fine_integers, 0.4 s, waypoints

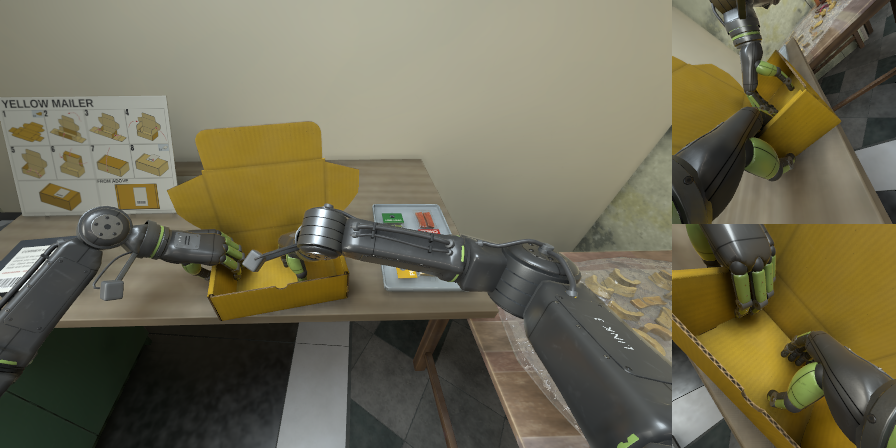R 498 61 877, 0 2 -100, 90 43 1, 58, tips 16 12 124, 21 85 125, 4 86 125, -12 84 122, -27 87 109. L 496 206 883, 20 -16 -97, -12 97 -19, 21, tips 16 -32 123, 21 -68 125, 4 -68 125, -13 -67 121, -28 -66 109. Base. Head -3 41. Camera 105 -4 1354, 75 -4 -66, -5 -100 0
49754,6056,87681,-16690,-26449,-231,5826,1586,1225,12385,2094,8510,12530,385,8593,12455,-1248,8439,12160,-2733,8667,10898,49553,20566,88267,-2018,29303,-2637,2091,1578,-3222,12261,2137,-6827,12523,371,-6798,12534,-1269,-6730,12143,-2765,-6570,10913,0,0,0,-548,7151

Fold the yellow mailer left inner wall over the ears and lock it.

49471,5719,86343,-16786,-26395,30,5819,1537,1063,12479,2077,8457,12535,358,8453,12538,-1246,8457,12161,-2739,8682,10894,49575,20988,88417,-2145,29357,-2320,0,1691,-4783,11815,2080,-5387,12171,436,-5840,12205,-1207,-6226,12023,-2757,-6427,10910,-1,-83,3,-529,7124
